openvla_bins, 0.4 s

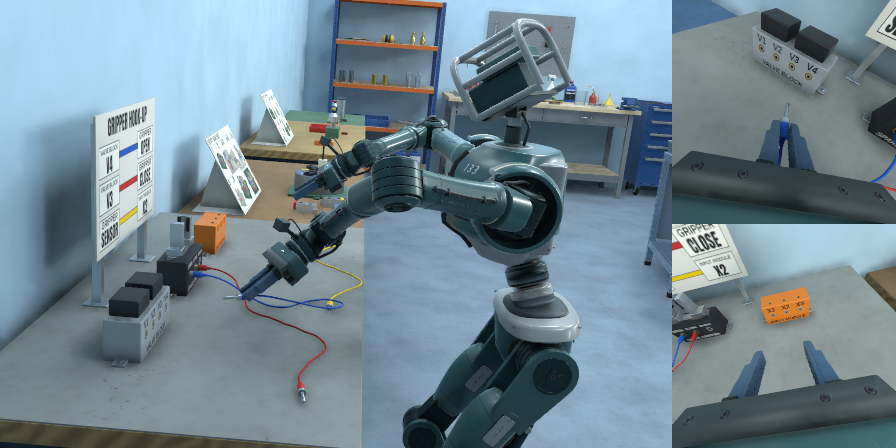R -101 -84 2002, -86 49 16, 3 -26 96, 54. L -178 139 1511, -77 62 -18, -41 -26 87, 13. Base. Camera 608, 7 -96 -25

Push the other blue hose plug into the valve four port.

128 128 128 128 128 128 125 96 134 106 125 182 142 0 128 128 128
